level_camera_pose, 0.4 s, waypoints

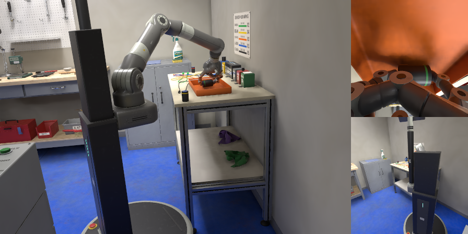R 191 376 1905, -15 87 48, -98 -5 -21, 60, tips 0 -34 169, 30 -49 56, 0 49 179, -30 -50 54. Base. Camera 1274, -2 30 95, 100 8 0
R548594726485587548402495479060t500500500i500500500m500500500r500500500 B500500500

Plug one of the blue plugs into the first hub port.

R548595726485587548402495479046t500512496i500538472m500480497r500538470
